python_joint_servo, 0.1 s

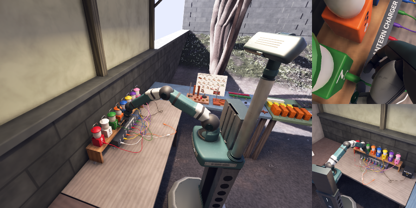R joints 21 59 69 32 101, 738 -225 917, 57 42 -71, -22 -76 -62, 11, tips 17 29 107, 17 66 108, 6 44 67. Torso joints 688. Base. Camera 374 784 1752, 4 -86 -51, -100 -6 2
arm.servo_j([0.363, 1.024, 1.201, 0.566, 1.764])
arm.gripper.move(0.011)
arm.move_thumb(0.017, 0.029, 0.107)
arm.move_index(0.017, 0.066, 0.108)
arm.move_middle(0.006, 0.044, 0.067)
torso.move(0.688)
base.move(0.000, 0.000, 0.000)

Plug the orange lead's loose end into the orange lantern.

arm.servo_j([0.416, 0.920, 1.383, 0.465, 1.718])
arm.move_thumb(0.018, 0.028, 0.106)
arm.move_index(0.017, 0.065, 0.108)
arm.move_middle(0.006, 0.044, 0.073)
